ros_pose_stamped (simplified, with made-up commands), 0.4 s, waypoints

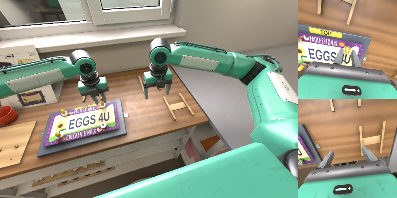R 500 -168 116, 0 0 -100, 0 -100 0, 92. L 562 96 82, 1 0 -100, 1 -100 0, 26. Base. Head -16 48. Camera 132 -22 524, 64 -18 -75, -28 -96 0
right_pose: {position: {x: 0.5000, y: -0.1678, z: 0.1163}, orientation: {x: 1.000, y: -0.002, z: 0.002, w: 0.002}}
right_gripper: {position: 0.0921}
left_pose: {position: {x: 0.5624, y: 0.0962, z: 0.0822}, orientation: {x: 1.000, y: 0.003, z: 0.004, w: 0.001}}
left_gripper: {position: 0.0264}
base: {forward: 0.0000, left: 0.0000, turn_left: 0.000}
head: {pan: -0.281, tilt: 0.839}

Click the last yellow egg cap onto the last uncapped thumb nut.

right_pose: {position: {x: 0.4996, y: -0.1678, z: 0.1166}, orientation: {x: 1.000, y: -0.002, z: 0.002, w: 0.002}}
left_pose: {position: {x: 0.5480, y: 0.1550, z: 0.1043}, orientation: {x: 1.000, y: 0.026, z: 0.005, w: 0.000}}
base: {forward: -0.0002, left: 0.0000, turn_left: 0.000}
head: {pan: -0.282, tilt: 0.838}
